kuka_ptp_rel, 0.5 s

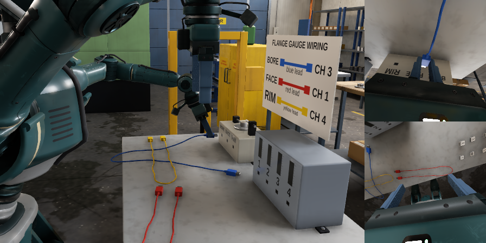R joints 133 27 -102 92 -52 98 -116, 405 -96 330, 0 0 -100, 0 -100 0, 110. L joints 103 77 -112 90 89 -56 11, 518 477 70, 42 -3 -91, 5 100 -2, 19. Torso joints 378. Base. Camera 323 -726 440, 7 96 -26, 100 -7 1

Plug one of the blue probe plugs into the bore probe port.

R: PTP_REL {A1 0.05, A2 0.02, A3 0.02, A4 0.09, A5 0.03, A6 -0.01, A7 0.07}
L: PTP_REL {A1 -3.42, A2 -1.69, A3 0.03, A4 -6.94, A5 0.06, A6 2.98, A7 2.90}
L: GRIP(0.0)
